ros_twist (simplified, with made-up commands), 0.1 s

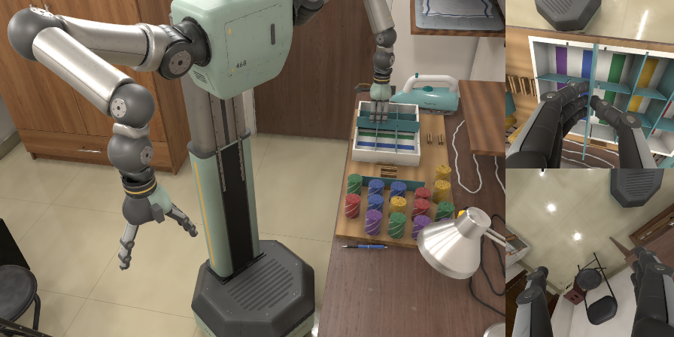R 419 -523 1188, 0 0 -100, 0 100 0, 126, tips 0 -75 145, 23 74 147, 0 74 147, -23 74 147. L 169 551 891, 9 -12 -99, -61 78 -15, 0, tips 0 8 144, 23 -7 146, 0 -7 147, -23 -7 146. Base. Camera 1081 -757 1880, -63 47 -61, 64 76 -7

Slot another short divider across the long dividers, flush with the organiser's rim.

right_twist: {linear: {x: 0.000, y: 0.000, z: 0.000}, angular: {x: 0.00, y: 0.00, z: 0.00}}
right_gripper: {position: 0.126}
right_thumb: {thumb_x: 0.000, thumb_y: 0.000, thumb_z: 0.000}
right_index: {index_x: 0.000, index_y: 0.000, index_z: 0.000}
right_middle: {middle_x: 0.000, middle_y: 0.000, middle_z: 0.000}
right_ring: {ring_x: 0.000, ring_y: 0.000, ring_z: 0.000}
left_twist: {linear: {x: 0.045, y: -0.063, z: -0.012}, angular: {x: 0.03, y: 0.02, z: 0.00}}
left_gripper: {position: 0.000}
left_thumb: {thumb_x: 0.000, thumb_y: 0.000, thumb_z: 0.000}
left_index: {index_x: 0.000, index_y: 0.000, index_z: 0.000}
left_middle: {middle_x: 0.000, middle_y: 0.000, middle_z: 0.000}
left_ring: {ring_x: 0.000, ring_y: 0.000, ring_z: 0.000}
cmd_vel: {linear: {x: 0.000, y: 0.000}, angular: {z: 0.00}}
